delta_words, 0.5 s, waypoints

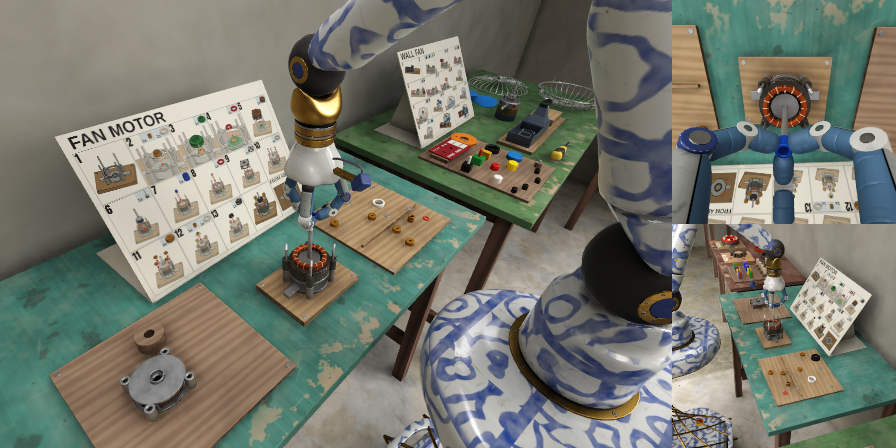R -10 389 503, 1 100 0, -94 1 -34, 10, tips 0 -13 132, 11 6 132, -11 6 132. Base. Camera 542, 5 62 79, 100 -8 0

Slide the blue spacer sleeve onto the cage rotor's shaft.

R down 26 tipright 1 close 10t500503498i494498496m506497496 B500500500
